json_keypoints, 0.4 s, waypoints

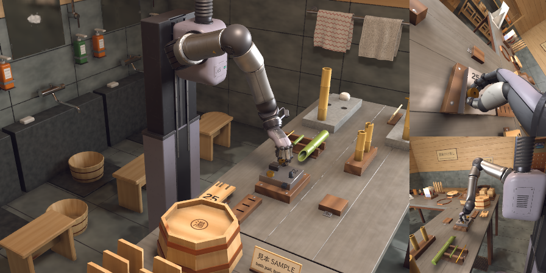R 445 -114 71, 1 1 -100, 87 -48 0, 17, tips 11 22 104, 20 51 105, 5 53 105, -8 36 47. Base. Camera 1026 -1450 874, -50 74 -44, 83 56 0
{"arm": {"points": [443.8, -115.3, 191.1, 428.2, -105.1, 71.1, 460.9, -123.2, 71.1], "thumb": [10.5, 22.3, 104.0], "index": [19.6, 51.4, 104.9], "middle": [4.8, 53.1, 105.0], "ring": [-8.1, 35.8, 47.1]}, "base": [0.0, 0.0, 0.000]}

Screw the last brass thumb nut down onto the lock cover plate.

{"arm": {"points": [443.2, -114.1, 191.3, 443.6, -102.7, 71.4, 442.6, -125.4, 71.3], "thumb": [13.7, 36.4, 100.2], "index": [18.8, 47.7, 103.8], "middle": [4.6, 46.8, 102.1], "ring": [-8.1, 34.9, 47.9]}, "base": [-0.1, 0.4, 0.000]}
